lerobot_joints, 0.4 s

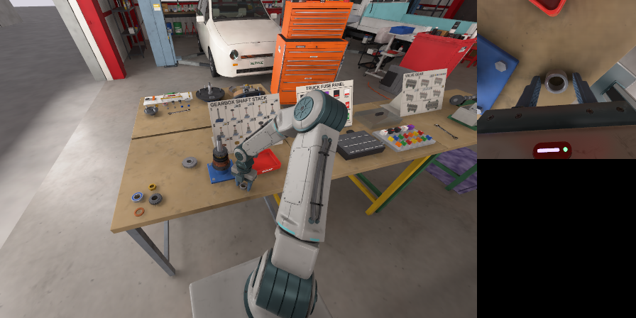R joints 42 46 40 115 -49 37 -99, 510 -78 14, 0 1 -100, -77 -64 -1, 52. Torso joints 547. Camera 2 123 723, 68 -23 -69, -33 -95 0
{"j1.pos": 41.6, "j2.pos": 46.2, "j3.pos": 40.0, "j4.pos": 114.9, "j5.pos": -48.8, "j6.pos": 37.2, "j7.pos": -98.6, "grip.pos": 48, "t1.pos": 547.4}

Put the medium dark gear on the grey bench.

{"j1.pos": 42.4, "j2.pos": 45.0, "j3.pos": 41.2, "j4.pos": 115.1, "j5.pos": -47.6, "j6.pos": 38.2, "j7.pos": -99.6, "grip.pos": 48, "t1.pos": 547.6}
